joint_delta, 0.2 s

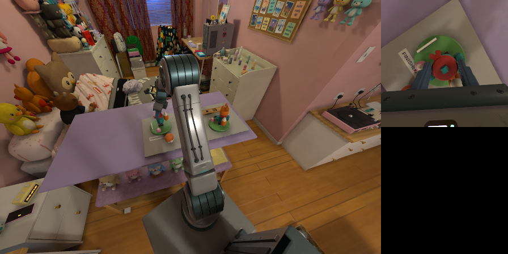R joints 19 32 6 95 16 45 -71, 622 -96 124, 21 20 -96, 71 -70 0, 49. Torso joints 570. Camera -12 103 681, 55 -40 -73, -59 -81 0

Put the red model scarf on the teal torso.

R500500500501500498499510
